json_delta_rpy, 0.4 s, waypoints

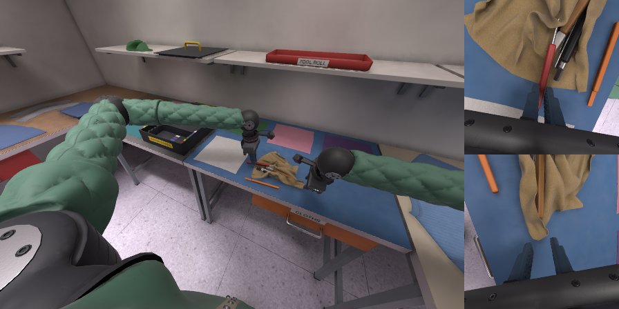R 617 -77 812, 40 9 -91, 92 0 40, 30. L 672 162 792, 1 -19 -98, -100 -5 0, 10. Base. Camera 139 35 1298, 69 31 -65, 41 -91 0

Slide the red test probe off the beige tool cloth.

{"right": {"position": {"x": 48.8, "y": 2.2, "z": 3.1}, "rotation": {"roll": 2.6, "pitch": 9.9, "yaw": 1.0}, "grip": 0.40}, "left": {"position": {"x": 0.3, "y": -0.1, "z": -0.5}, "grip": 0.00}}
